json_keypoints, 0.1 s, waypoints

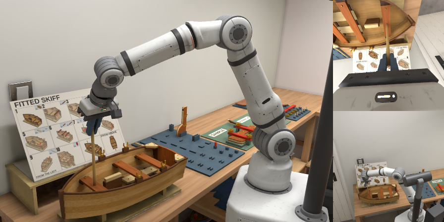R 596 275 317, 40 -18 -90, 41 91 0, 8. Camera 46 1097 698, 33 -89 -30, -93 -36 4
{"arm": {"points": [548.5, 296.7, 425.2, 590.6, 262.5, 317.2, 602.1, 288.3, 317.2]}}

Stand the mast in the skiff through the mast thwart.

{"arm": {"points": [548.1, 296.5, 380.3, 591.8, 265.9, 272.3, 600.0, 284.3, 272.3]}}
